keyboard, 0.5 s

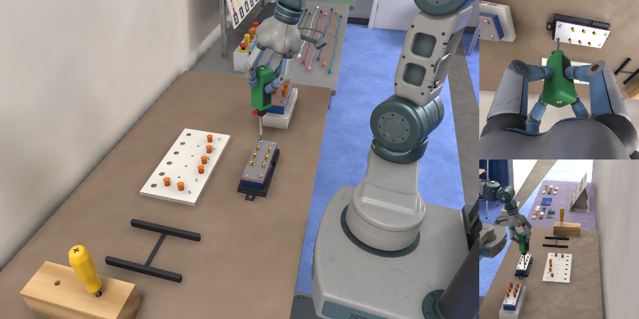R 55 416 832, -29 96 2, -76 -22 -61, 36, tips 0 -28 156, 28 0 157, 0 27 157, -27 0 156. Base. Camera 654, 0 63 78, 100 1 0

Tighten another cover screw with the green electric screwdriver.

> f1 x15 middle 0 0 1
